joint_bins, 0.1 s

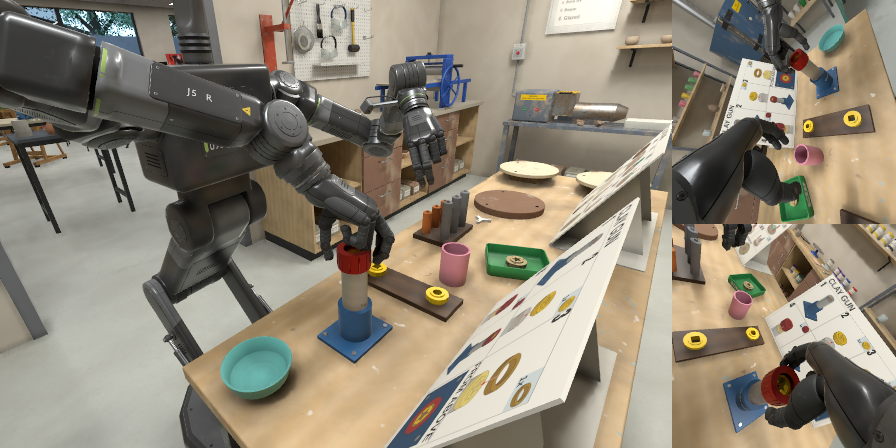R joints 115 37 -121 115 67 -43 59, 464 -81 970, 0 -1 -100, 85 53 -1, 63, tips 16 8 125, 23 86 126, 7 86 126, -10 39 64, -21 38 58. L joints 48 48 -25 120 69 -87 -19, 455 212 1023, 26 14 -95, -48 88 0, 58, tips 15 -10 124, 24 -83 125, 6 -83 125, -10 -40 66, -22 -39 60. Torso joints 302. Base. Camera 739 -473 1247, -56 71 -42, 80 60 -4

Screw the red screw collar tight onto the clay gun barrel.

126 130 129 120 160 137 77 167 128 128 128 128 128 128 128 128 128 128 128 128 128 128 128 128 128 128 128 128 128 128 154 128 128 128 128 128 128 128 128 128 128 128 128 128 128 128 128 128 128 128
